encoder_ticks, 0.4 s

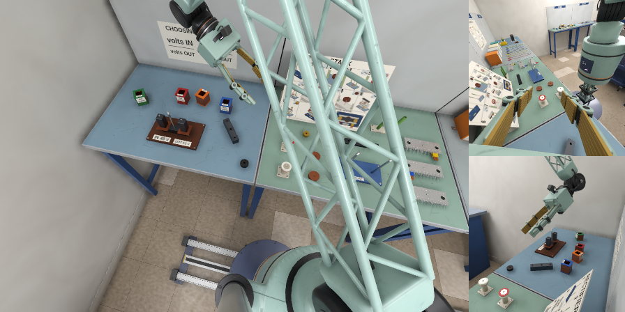R joints -40 50 91 -25 91 -3, 593 290 293, -28 -78 -56, -86 46 -22, 80. Torso joints 286. Camera 42 227 817, 46 13 -88, 26 -96 0
1591,2616,3079,1768,3086,2010,80,286

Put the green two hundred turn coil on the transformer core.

1603,2675,2953,1943,3182,2100,80,286
